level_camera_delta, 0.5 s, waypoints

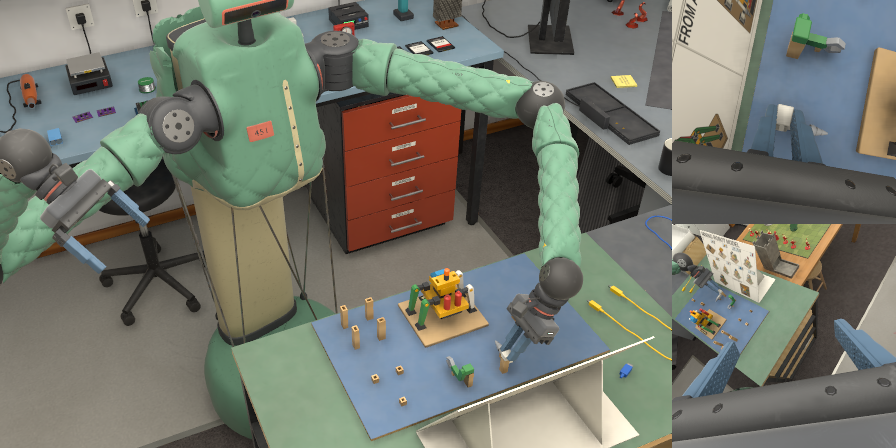R -400 845 971, 68 67 -29, -44 6 -90, 110. L 326 1323 1111, -45 88 -18, -37 0 93, 17. Base. Camera 1395, -3 65 76, 100 4 0

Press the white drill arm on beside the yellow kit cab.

R500500500500500500500 L499474501500500500483 B500500500
